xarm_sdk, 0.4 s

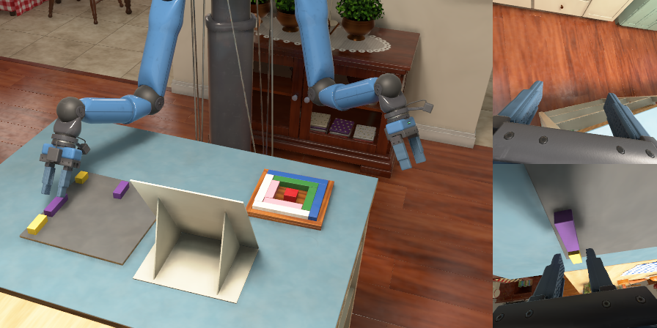R 524 -587 65, 57 -28 -77, 45 90 0, 35. L 599 402 106, 60 22 -77, 62 -74 27, 94. Base. Camera 1862 -330 1031, -81 16 -56, 18 98 2
right.set_servo_cartesian([524.2, -586.8, 65.4, 179.9, 39.4, 153.5])
right.set_gripper_position(319)
left.set_servo_cartesian([598.9, 401.8, 106.0, 160.4, -35.4, 51.8])
left.set_gripper_position(850)
base.move(0.0, 0.0, 0.0)

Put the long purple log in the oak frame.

right.set_servo_cartesian([524.2, -589.7, 53.1, 180.1, 39.5, 153.5])
left.set_servo_cartesian([599.0, 402.2, 105.7, 160.4, -35.4, 51.8])
base.move(0.0, -0.2, 0.0)
